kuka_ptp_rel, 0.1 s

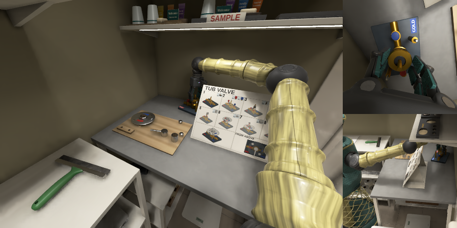R joints 131 56 42 70 115 87 -167, 802 -643 107, -1 0 -100, 16 99 0, 58. Torso joints 463. Base. Head -30 31. Camera 128 -47 495, 74 -43 -52, -51 -86 0

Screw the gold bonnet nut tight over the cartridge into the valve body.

PTP_REL {A1 -0.27, A2 0.07, A3 -0.03, A4 0.20, A5 -0.07, A6 -0.37, A7 0.12}
GRIP(48.5)
